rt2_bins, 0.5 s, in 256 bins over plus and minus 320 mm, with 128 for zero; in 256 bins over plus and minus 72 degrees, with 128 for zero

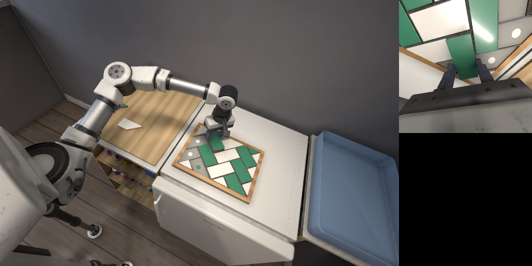R 754 -191 898, 0 0 -100, -87 49 0, 47. Base. Camera 302 -382 1537, 52 31 -80, 65 -75 13

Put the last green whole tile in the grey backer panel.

0 128 128 122 127 130 128 168 128 128 128
